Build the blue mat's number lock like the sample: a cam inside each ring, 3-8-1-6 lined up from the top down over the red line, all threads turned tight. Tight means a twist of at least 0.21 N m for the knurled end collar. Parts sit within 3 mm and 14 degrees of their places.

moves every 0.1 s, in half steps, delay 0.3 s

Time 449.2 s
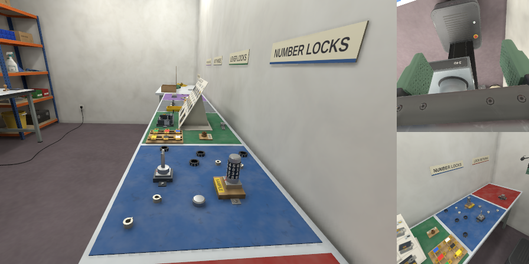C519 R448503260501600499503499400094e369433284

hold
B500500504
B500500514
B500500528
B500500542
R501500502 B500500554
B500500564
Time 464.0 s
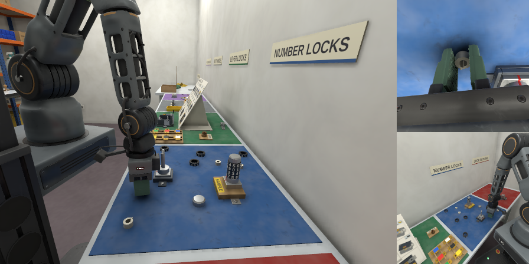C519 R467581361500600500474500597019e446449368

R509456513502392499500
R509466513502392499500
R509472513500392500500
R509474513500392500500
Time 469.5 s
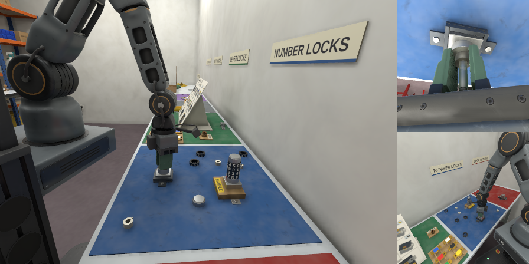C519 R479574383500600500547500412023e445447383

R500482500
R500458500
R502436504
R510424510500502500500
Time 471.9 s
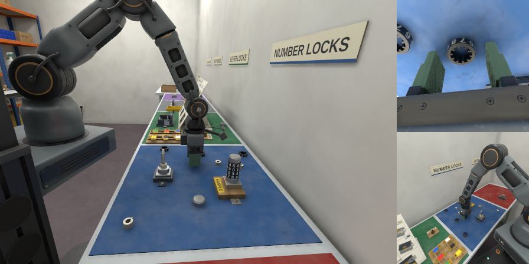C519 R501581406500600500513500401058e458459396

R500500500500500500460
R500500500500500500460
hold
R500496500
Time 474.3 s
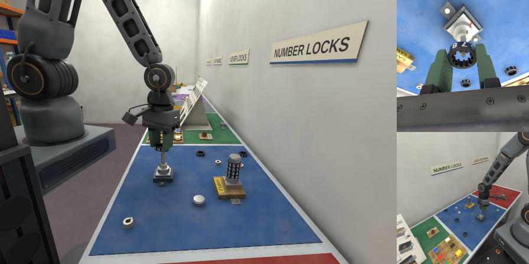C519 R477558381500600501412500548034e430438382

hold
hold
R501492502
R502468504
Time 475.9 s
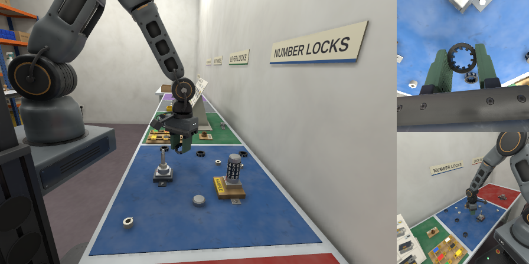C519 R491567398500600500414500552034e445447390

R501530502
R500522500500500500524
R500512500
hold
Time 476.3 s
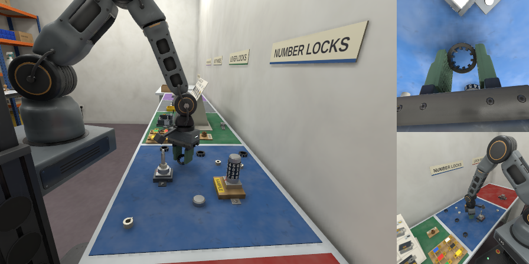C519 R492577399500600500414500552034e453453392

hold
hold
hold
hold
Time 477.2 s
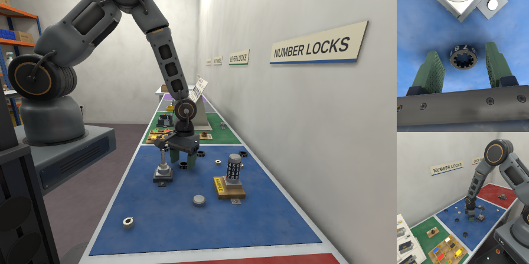C519 R492580400500600500414500552058e455455392

R500508500
R500506500
hold
hold
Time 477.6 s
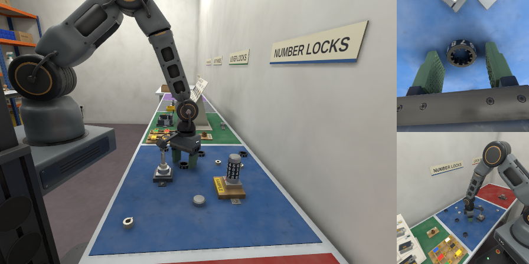C519 R493582402500600500416500553058e456457394

R500500500500500500460
R500500500500500500460
R500500500500500500465
hold
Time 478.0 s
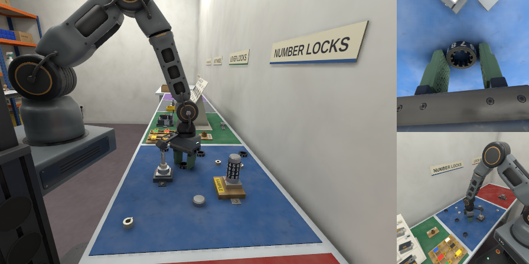C519 R493582402500600500415500553039e456457394

R500496500
R500478500
R499454498
R493428492
R486410483
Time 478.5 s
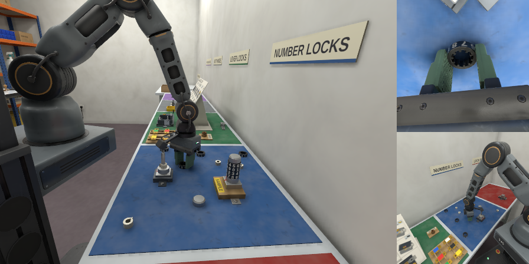C519 R493582402500600500415500553034e456457394

R474406464500498500500
R461414449
R449432435
R444454430500498500500
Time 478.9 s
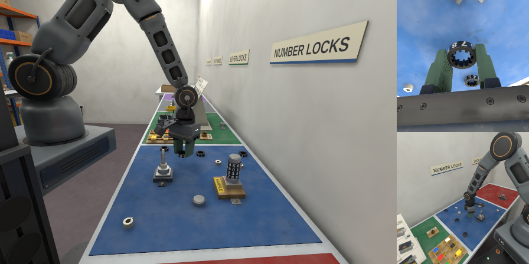C519 R492571401500600500415500553034e446448391

R450482438
R463506452
R480532472
R494548489
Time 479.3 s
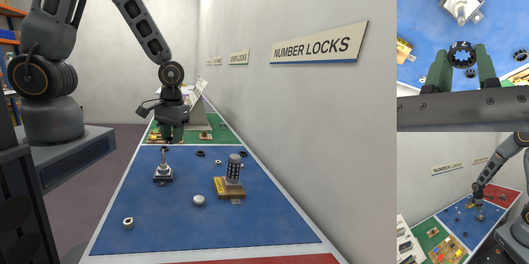C519 R482554388501600500415501552034e429438384

R499546498
R500534500
R501530502
R501524502499500503500
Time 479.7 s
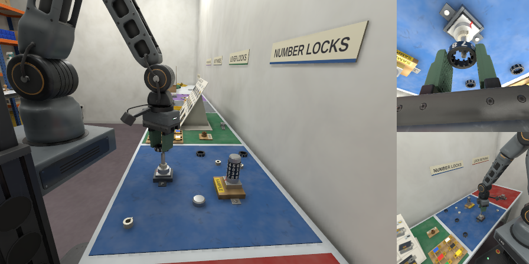C519 R477559381500600500415500552035e430439382

hold
hold
R501492502
R502468504
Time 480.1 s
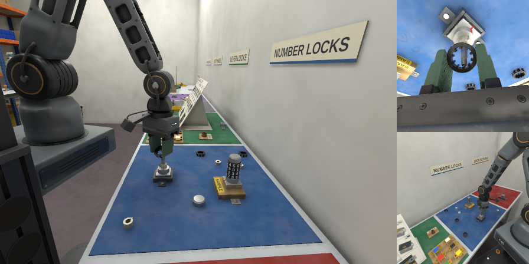C519 R477561381501600501414501552035e433440382

R507448510
R514450517
R533482539
R548518558
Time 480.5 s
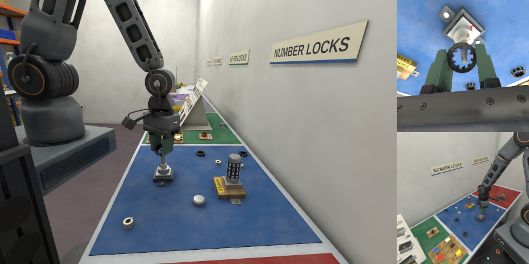C519 R477560381500600500415500552034e430439382

R552546563
R546558555
R535564543
R526564531
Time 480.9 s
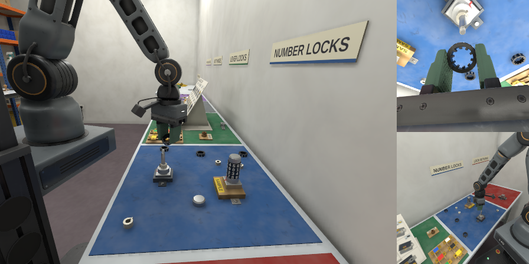C519 R483554389500600500414500552034e431439385

R516562521
R509556513
R506548506
R501542502
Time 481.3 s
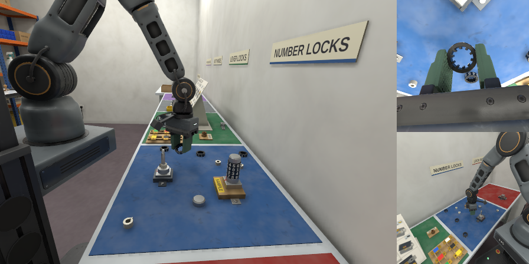C519 R491567398500600500414500552034e445447390

R500532500
R500524500500500500524
R500512500
R500504500
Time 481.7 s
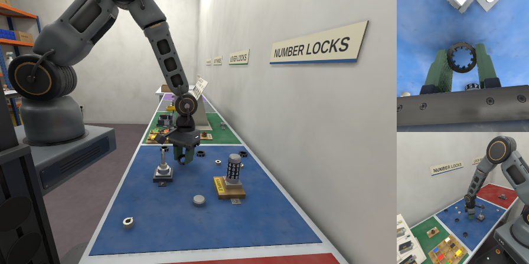C519 R492578400500600500415500552034e453454392

hold
hold
hold
hold
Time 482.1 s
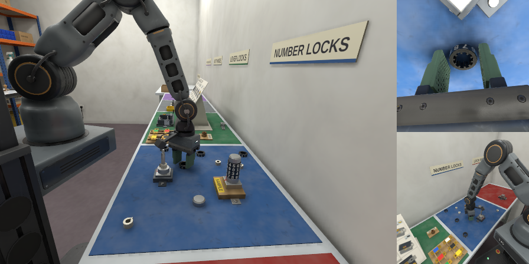C519 R493581400500600500415500552047e455456393

hold
R502500504
R503502505500500500485
R503508505
R501514502
hold
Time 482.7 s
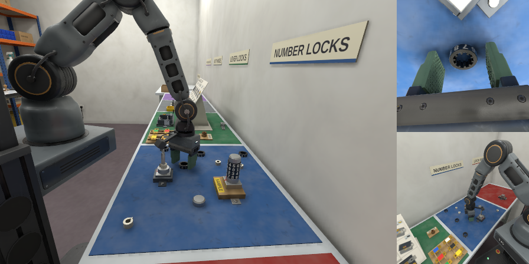C519 R493581400500600500415500552058e455456393

R502504499
hold
R500500500500500500460
R500500500500500500460
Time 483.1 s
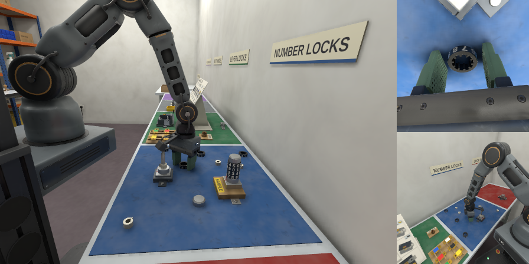C519 R493583401500600500415500552046e456457393

R500500500500500500465
hold
R500488500
R500468500
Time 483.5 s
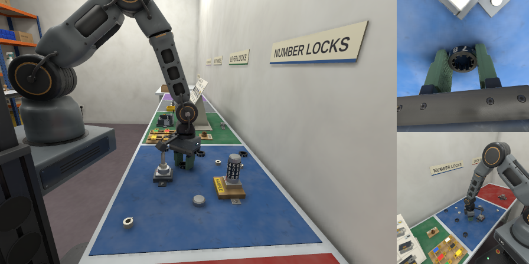C519 R493583401500600500415500552035e457458393

R495442496
R488420486
R478408473
R467408461
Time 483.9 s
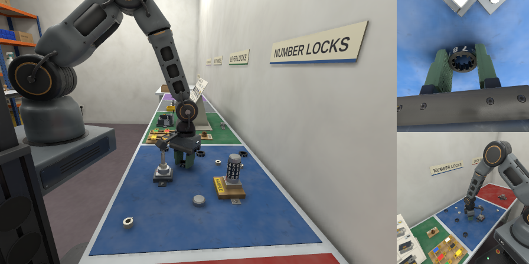C519 R493580401500600500415500552034e455456393

R458418448
R450434438
R451464440
R459496449
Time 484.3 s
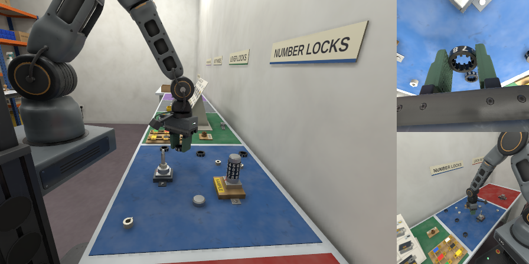C519 R489562396500600500414500552034e440444388

R473526467
R487544484
R496548497
R500540500
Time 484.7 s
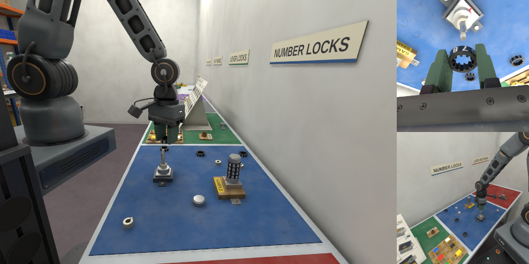C519 R479554384500600500415500552034e427438383

R500526500
hold
hold
hold
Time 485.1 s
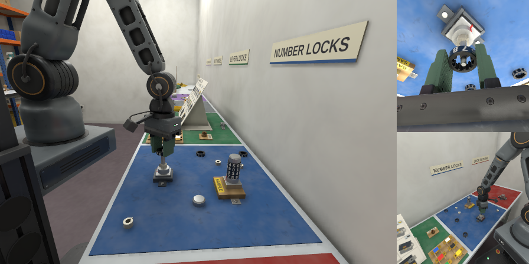C519 R478563382500600500414500552034e434441382

R502506504500502500500
R501512506500504500500
R500520504
R498524501
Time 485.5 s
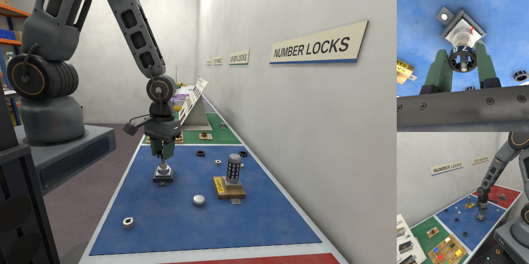C519 R478564382500600500415500552034e436441382

R500526500
R500526500
R500520500
R500514500
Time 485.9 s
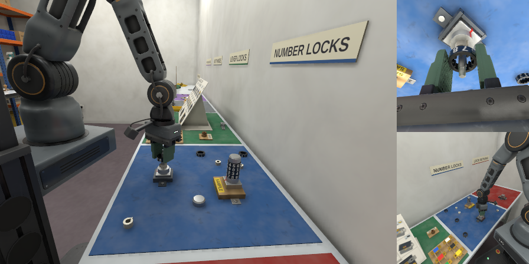C519 R478567383500600500415500553034e439443382

hold
R500502500
hold
hold
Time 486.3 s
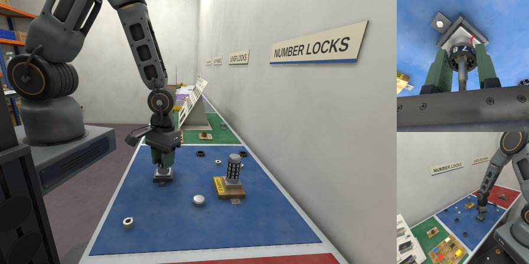C519 R478572382500600500415500553034e443446382

R500508500
R500514500500500500511
R500512500
hold
hold
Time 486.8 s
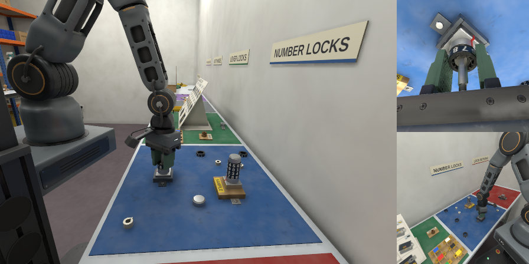C519 R478574382500600500415500553034e444446382

hold
hold
R500496500
R500478500
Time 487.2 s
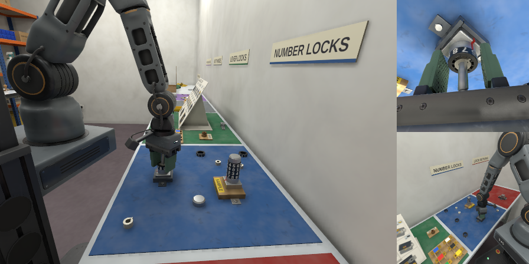C519 R478575382500600500415500553045e445447382

R500456500
R498436496
R497428486
R492442461
R486466432500498500500
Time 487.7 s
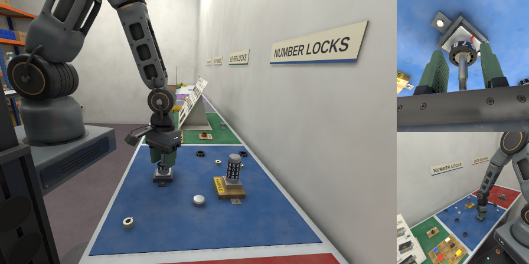C519 R478572382500600500415500553045e441444382

R482494408
R479512395500498500500
R478528393
R479536395498496501500
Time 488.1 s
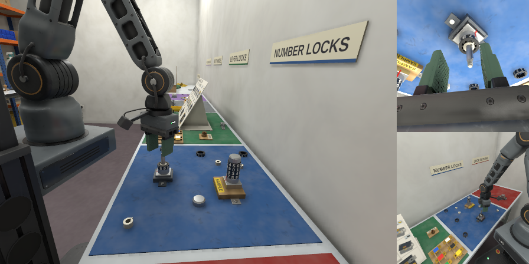C519 R477559377500600500415500553045e429438379

R480544400
R481548406
R483552423499498498500
R488550440
